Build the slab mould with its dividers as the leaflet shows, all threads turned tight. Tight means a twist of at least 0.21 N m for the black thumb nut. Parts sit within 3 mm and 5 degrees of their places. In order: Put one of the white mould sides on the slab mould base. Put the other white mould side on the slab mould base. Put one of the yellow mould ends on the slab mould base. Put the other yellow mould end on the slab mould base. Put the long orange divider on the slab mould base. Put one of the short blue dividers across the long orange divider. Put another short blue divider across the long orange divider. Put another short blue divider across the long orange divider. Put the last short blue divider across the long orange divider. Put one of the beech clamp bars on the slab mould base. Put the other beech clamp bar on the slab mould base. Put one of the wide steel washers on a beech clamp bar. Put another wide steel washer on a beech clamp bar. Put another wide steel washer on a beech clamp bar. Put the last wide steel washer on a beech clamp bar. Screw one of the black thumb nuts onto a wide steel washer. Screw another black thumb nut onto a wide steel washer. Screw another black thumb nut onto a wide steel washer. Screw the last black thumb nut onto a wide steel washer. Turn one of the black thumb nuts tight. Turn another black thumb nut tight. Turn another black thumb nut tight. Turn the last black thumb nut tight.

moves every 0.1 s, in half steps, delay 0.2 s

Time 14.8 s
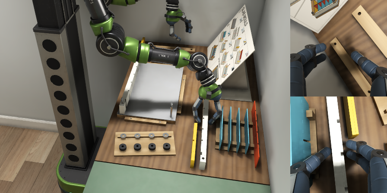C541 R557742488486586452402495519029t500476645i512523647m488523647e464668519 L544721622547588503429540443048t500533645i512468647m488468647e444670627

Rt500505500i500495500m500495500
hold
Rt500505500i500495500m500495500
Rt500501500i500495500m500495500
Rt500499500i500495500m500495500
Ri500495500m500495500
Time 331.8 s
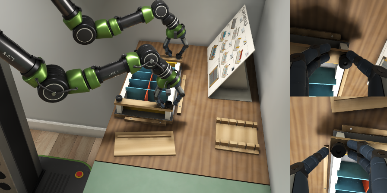C541 R520727497505600500400505496035t500472646i512524647m488525646e418683470 L534727586505600500599495491034t500527646i512476646m488475647e429687572

Lt500499500
hold
hold
hold
Lt500499500
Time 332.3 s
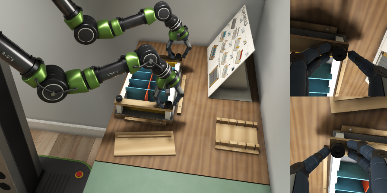C541 R520727497505600500400505496033t500474646i512524647m488525646e418683470 L535727583505600500599495490034t500527646i512476646m488475647e431687571

R496498495
R487498482 L497498499
R477500469 L496500500
R464500466
R453500471 L494498496
R447500490t500503499 L486496484
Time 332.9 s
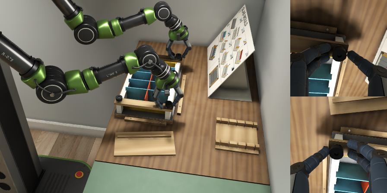C541 R518727494505600500400505496035t500473646i512524647m488525646e415685468 L535727584505600500599495490033t500526646i512476646m488475647e430687571

R443500511 L474496473
R455500537t500506498 L459498470
R474498552t500505499 L450498479
R503496558 L446500499
R528498549 L450500521t500498499
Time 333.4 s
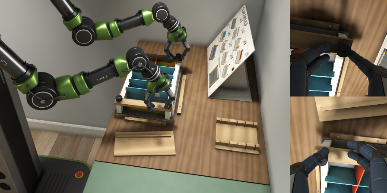C541 R510727493505600500400505497033t500474645i512524647m488525646e408688467 L532727580505600500599495490034t500527646i512476646m488475647e428688569

R545500530t500497501 L467502542t500498499
R552500506t500495501 L486500555t500498499
R545500483t500493502 L514500553
R534500464t500492502 L538500542
R516500450t500492502 L551500518t500503501
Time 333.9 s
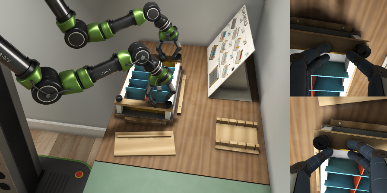C541 R514727502505600500400505496027t500481644i512524647m488525646e413685471 L524727584505600500599495490030t500523645i512476646m488475647e421691570

R500500445t500495501 L550498494t500504501
R477498451 L536496470
R459498464t500502500 L520496458t500503501
R448498489 L503496450
R447498510t500505499 L488498451
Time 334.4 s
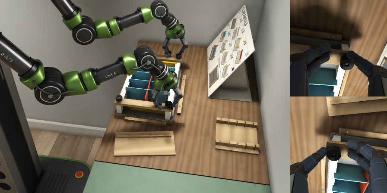C541 R518727494505600500400505496038t500470646i512524647m488525646e415685468 L532727588505600500599495490032t500525645i512476646m488475647e428688572

R457498536t500507498 L470498461t500498500
R477498553t500507498 L455498475t500497500
R501496564t500507498 L448498498t500497500
R528498553t500501500 L450500521t500497499
R546500531t500498501 L470500543t500499499
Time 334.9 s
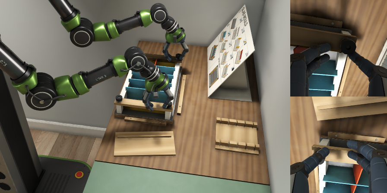C541 R509727496505600500400505497030t500477644i512524647m488525646e408688468 L529727579505600500599495490034t500527646i512476646m488475647e424690569

R554500506t500497501 L488500554t500498499
R543500479t500495502 L514500553t500501500
R531500463t500494502 L535500541
R515500451t500494502 L548498517t500504501
R501500446t500497501 L550496494t500505501
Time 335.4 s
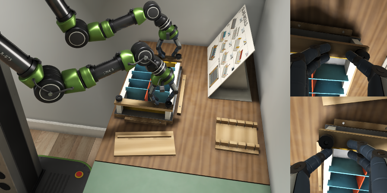C541 R516727501505600500400505496029t500479644i512524647m488525646e415684471 L524727586505600500599495490029t500522645i512476646m488475647e421691571

R502500457 L539496470t500505501
R509498476501500502500t500502499 L522496458t500504501
R516498506500500513500t500502499 L503496450
R516498525500500522500t500502499 L488498451
R511498528500500522500 L472498460t500498500
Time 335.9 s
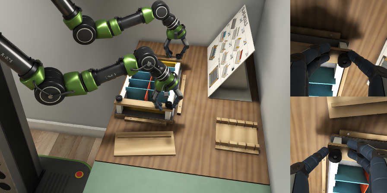C541 R519727493505600500400505496035t500472646i512524647m488525646e416684468 L533727586505600500599495491035t500528646i512476646m488475647e429688572

L459500475t500496500
Rt500501500 L450498497t500495499
L449496518t500495499
R497496499500500500500 L462496540t500493498
L483498552
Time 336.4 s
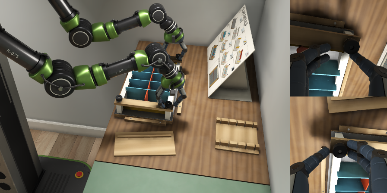C541 R521728497493600500400493496033t500474646i512524647m488525646e424678471 L528727579505600500599495490037t500530647i512476646m488475647e422691569

L511498557t500496499
L535500545
L550500521
L551498496t500503501
L540496472t500505502
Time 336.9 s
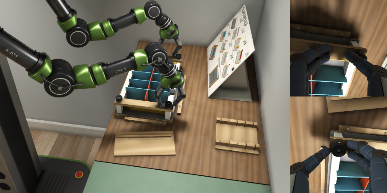C541 R521727497493600500400493496033t500475646i512524647m488525646e425678471 L526727588505600500599495490028t500521644i512476646m488475647e423690571

R496498495 L524496458t500506502
L505496449t500506501
L488498446t500503500
L471498456
L459498469t500498499
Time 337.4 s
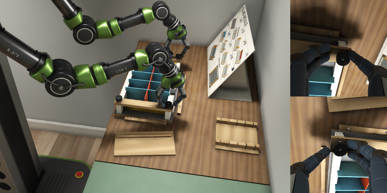C541 R521728497493600500400493496033t500475646i512524647m488525646e425678471 L533727585505600500599495491035t500528646i512476646m488475647e429688571

L467498478t500497499
L490498483t500496499
L522498494
L545498510501500502500
L548498526502500513500
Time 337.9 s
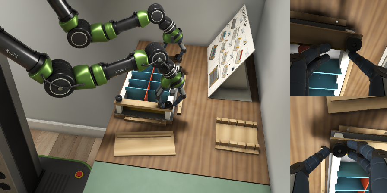C541 R521727497493600500400493496033t500475646i512524647m488525646e424678471 L529727578505600500599495490034t500527645i512476646m488475647e425690568

L537498536502500523500
L518498529502500523500
L506496517
hold
hold
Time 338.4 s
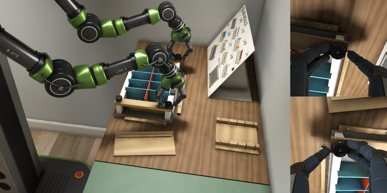C541 R521727497493600500400493496033t500475646i512524647m488525646e424678471 L536728583494600501599506490033t500526645i512476646m488475647e437683571

hold
hold
hold
hold
L499498498
